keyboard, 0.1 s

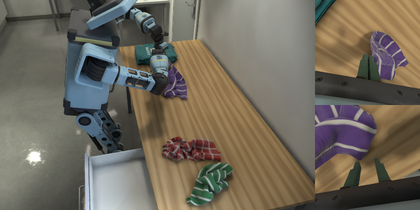R 6 1009 1470, 2 100 3, -26 3 -97, 34. L 53 920 1649, 30 95 6, 56 -12 -82, 2. Base. Camera 1893, 0 64 77, 100 0 0

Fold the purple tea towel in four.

R> f5 w4 e3 L> f1 w1 e2 x2
